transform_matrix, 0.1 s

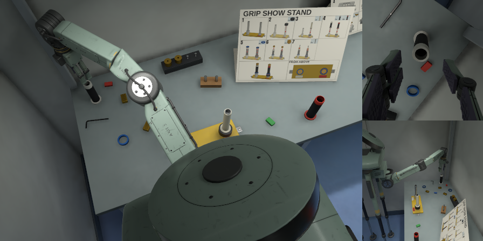R 847 265 989, 0 0 -100, 87 50 0, 56. Base. Camera 37 81 1893, 47 -11 -88, -33 -94 -6
matrix: -0.501 0.865 -0.001 0.847 0.865 0.501 -0.004 0.265 -0.003 -0.003 -1.000 0.989; gripper: 0.056
base: 0.000 0.000 0.000

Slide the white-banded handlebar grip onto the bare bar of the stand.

matrix: -0.501 0.865 -0.001 0.847 0.865 0.501 -0.004 0.265 -0.003 -0.002 -1.000 0.984
